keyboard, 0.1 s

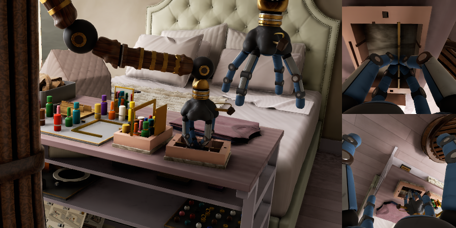R 255 227 1096, 0 100 0, -77 0 64, 195, tips 0 -110 179, 109 0 179, 0 109 179, -109 0 179. L 129 500 1427, 3 100 3, 50 1 -87, 3, tips 0 11 176, 11 -1 177, 1 -11 177, -10 1 176. Base. Camera 553, 2 26 96, 100 -6 0

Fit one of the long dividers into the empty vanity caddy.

L> x3 thumb -2 11 10 index 18 -8 20 middle 1 -17 19 ring -14 9 14
